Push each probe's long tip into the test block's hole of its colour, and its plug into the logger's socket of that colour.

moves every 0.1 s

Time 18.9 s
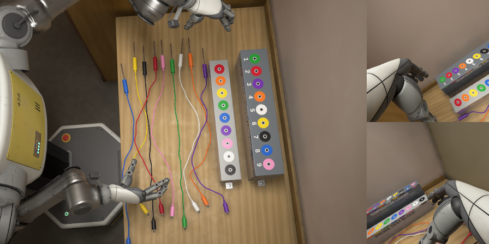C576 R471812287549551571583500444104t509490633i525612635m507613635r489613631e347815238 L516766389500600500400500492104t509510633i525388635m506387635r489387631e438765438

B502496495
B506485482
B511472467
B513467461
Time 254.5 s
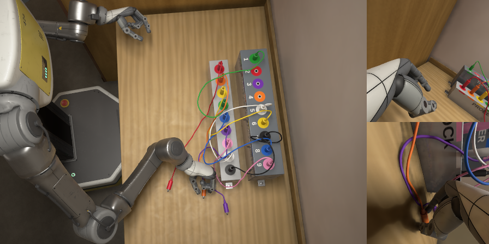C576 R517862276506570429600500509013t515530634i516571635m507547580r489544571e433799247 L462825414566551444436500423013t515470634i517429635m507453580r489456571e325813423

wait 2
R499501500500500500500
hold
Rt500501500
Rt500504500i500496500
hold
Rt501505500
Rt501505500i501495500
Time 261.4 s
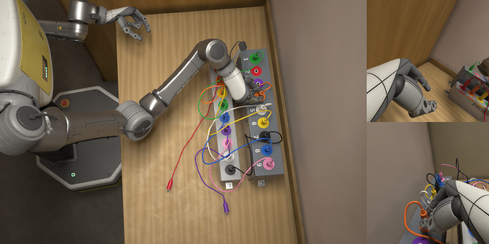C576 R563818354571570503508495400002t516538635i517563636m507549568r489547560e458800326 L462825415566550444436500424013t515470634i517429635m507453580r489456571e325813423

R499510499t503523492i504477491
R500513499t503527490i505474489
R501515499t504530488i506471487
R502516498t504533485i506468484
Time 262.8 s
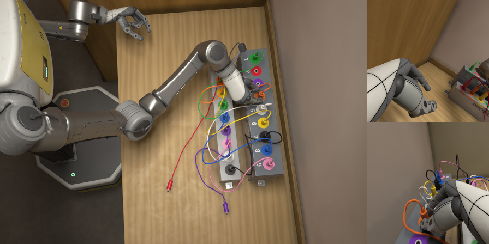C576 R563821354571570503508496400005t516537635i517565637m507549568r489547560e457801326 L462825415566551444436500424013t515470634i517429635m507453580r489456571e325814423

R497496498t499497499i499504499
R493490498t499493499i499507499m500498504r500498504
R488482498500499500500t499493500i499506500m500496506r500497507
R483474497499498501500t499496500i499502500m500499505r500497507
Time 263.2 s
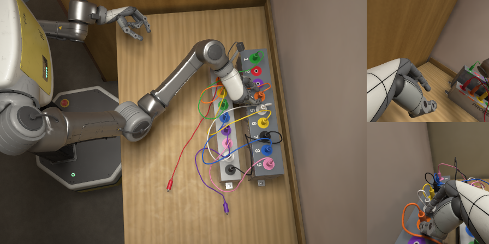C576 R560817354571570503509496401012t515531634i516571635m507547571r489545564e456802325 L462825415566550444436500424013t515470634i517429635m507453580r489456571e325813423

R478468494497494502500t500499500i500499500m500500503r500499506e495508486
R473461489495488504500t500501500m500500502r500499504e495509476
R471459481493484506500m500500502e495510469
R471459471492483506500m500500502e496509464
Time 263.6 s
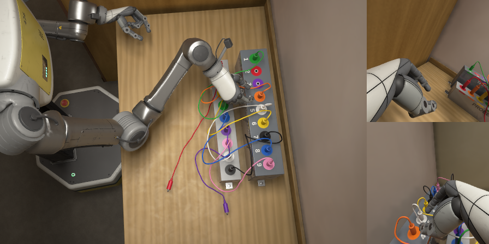C576 R550803350566574509524490403012t515530634i516571636m507546574r489543570e453806317 L462825415566550444436500424013t515470634i517429635m507453580r489456571e325813423

R473466463492482506500m500500502r500500501e497508458
R477473455492482507500m500500502e495506451
R481482448492482507500m500500502e493504446
R486491444492482507500m500500502e489502441
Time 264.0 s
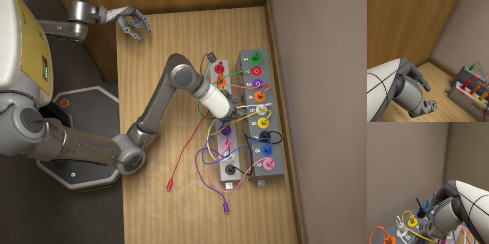C576 R541792333556581516548484414012t515530634i516571636m507546577r489543571e451809297 L462825415566550444436500424013t515470634i517429635m507453580r489456571e325813423

R490500442492482506500m500500502e484500439
R493506443492482506500m500500502e480497438
R495511444492483507500m499501502e477494438
R497515445492483507500e475490439
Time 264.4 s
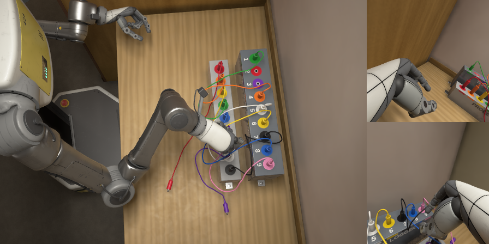C576 R537794310543588519570480431012t515530634i516571636m507546579r489543571e443808272 L462825414566550444436500424013t515470634i517429635m507453580r489456571e325813423

R498519446492482506500e472487441
R499523447492482506500e470484444
R500526449493483506500e472481449
R502529451493483506500
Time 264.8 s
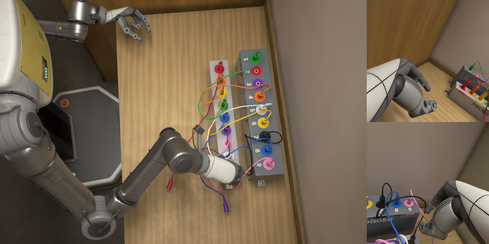C576 R537804288530594518587481453012t515530634i517571636m506547580r489543571e432801249 L462825414566550444436500424013t515470634i517429635m507453580r489456571e325813423

R502531454492482506500
R503534455492482506500
R503537458493483506500
R503540460493483506500
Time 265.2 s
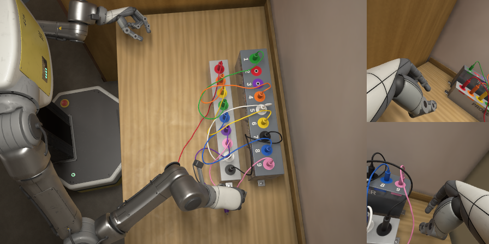C576 R538818270517598514597486479012t515530634i517571636m506547580r489543571e425792234 L462825414566551444436500424013t515470634i517429635m507453580r489456571e325814424

R502544464492483506500
R502547469492482506500
R501548477492483506500
R500546486493485506500
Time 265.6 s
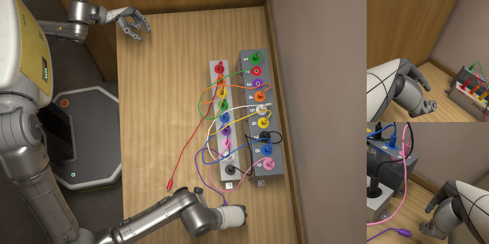C576 R538837256505600506600494505012t515530634i517571636m506547580r489543571e426784228 L462825414566551444436500423013t515470634i517429635m507453580r489456571e325814424

R499541495494488504500
R499533502496492502500
R498523505498495501500
R498510504
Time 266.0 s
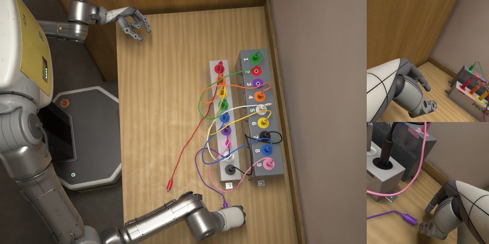C576 R538852255500600501598500518012t515530634i517571636m506547580r489543571e429785231 L462825414566551444436500423013t515470634i517429635m507453580r489456571e325814424

hold
hold
hold
hold
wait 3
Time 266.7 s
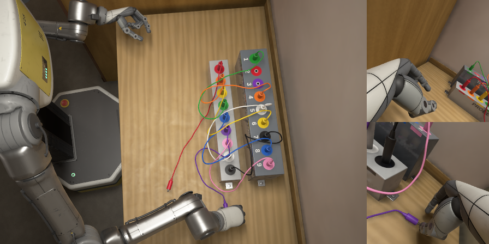C576 R538852255500600500598500519012t515530634i517571636m506547580r489543571e429786231 L462825414566551444436500423013t515470634i517429635m507453580r489456571e325814424

R498507505
R497516510499500501500
R497520511
R498517509
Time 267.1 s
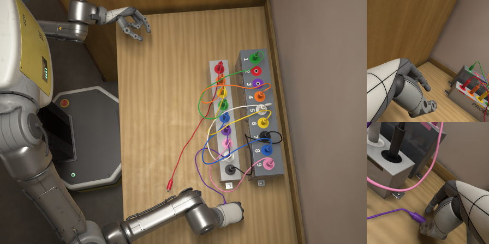C576 R537858258499600500598501519012t515530634i517571636m506547580r489543571e429789234 L462825414566551444436500423013t515470634i517429635m507453580r489456571e325814424

R498513505
R498508502
hold
R498501501
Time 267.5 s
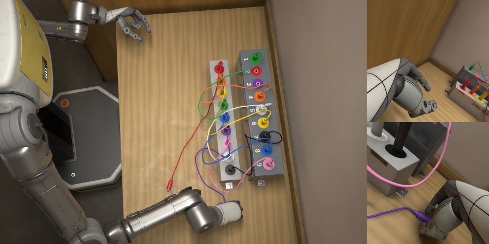C576 R537861259500600500598500519012t515530634i516571635m506547580r489543571e429791236 L462825414566551444436500424013t515470634i517429635m507453580r489456571e325814423

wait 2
Rt501503500i500496500
Rt501505500i500495500
Ri500495500
Rt501504500i501493500
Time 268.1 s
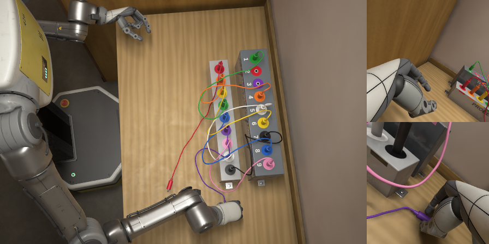C576 R537861259500600500598500519008t516534634i516569636m506547580r489543571e429791236 L462825414566551444436500423013t515470634i517429635m507453580r489456571e325814423

R498501500t501504500i501493499
Ri501492499
Rt500499500i501495499
Rt500507498i501490497m500500499r500500499
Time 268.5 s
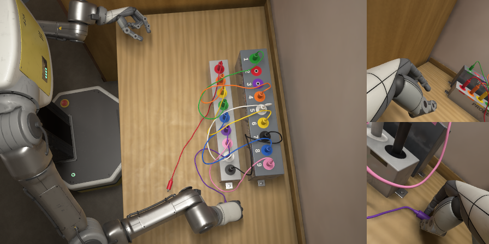C576 R538861259500600500598500519004t516536634i517565636m506547580r489543571e429791236 L462825414566551444436500423013t515470634i517429635m507453580r489456571e325814423

Rt502516495i503483494m500500497r500500497
Rt502522492i504478491m500500496
Rt502521492r500500497
Rt502521492m500500497r500500497
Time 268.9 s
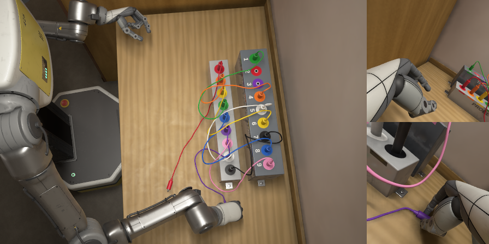C576 R537861259500600500598500519001t517538634i518563636m506547576r489543568e429791236 L462825414566551444436500424013t515470634i517429635m507453580r489456571e325814423

R498500499t502520492m501500497r500500497
R499498494t502520492i502478491m501500497r500500497
R500497490t502520493m500500497r500501497
R502497488t502520493m500500497r500501497
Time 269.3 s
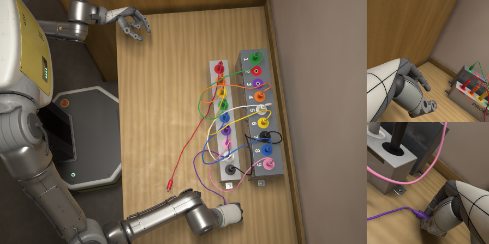C576 R537861257499600500598501519001t517538634i517563636m507547573r489544564e429790235 L462825414566551444436500424013t515470634i517429635m507453580r489456571e325814423

R501498490t502520493m500500497r500501497
R500500496t502521492m500500497
R499500500t502521492i504479492m500501497r500501498
Rt502521492r500502499
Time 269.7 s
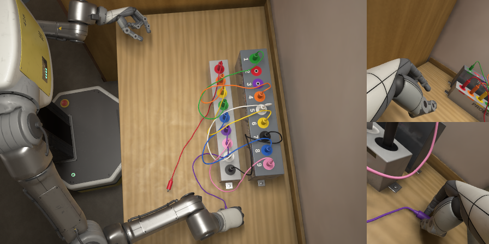C576 R538861254499600500598501519001t516538634i517563636m507548569r489545561e430789234 L462825414566551444436500424013t515470634i517429635m507453580r489456571e325814424

Rt503521492
Rt502521492
Rt502521492
Rt501511497i501489496
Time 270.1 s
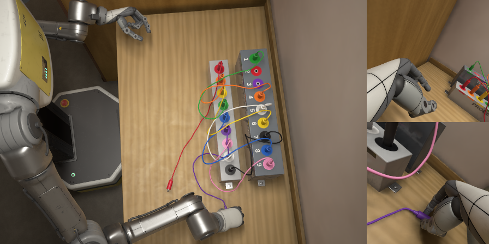C576 R538861254499600500598501519002t517538634i519563636m507548568r489547561e430789234 L462825414566551444436500424013t515470634i517429635m507453580r489456571e325814424

Rt500499500i499500500
Ri500501500
hold
Rt500500499i500501500
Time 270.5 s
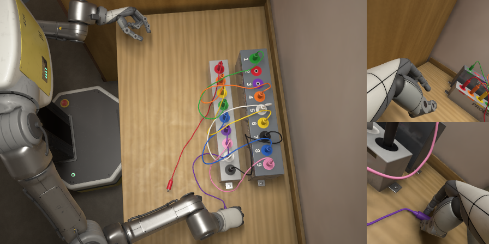C576 R538861254499600500598501519005t516535634i518564636m507548568r489547561e430789234 L462825414566551444436500424013t515470634i517429635m507453580r489456571e325814424

Ri500502500
Rt499496500i499506500m500500501
Rt499494500i499509499m500500502r500498505
Ri498509500m500499507r500497507
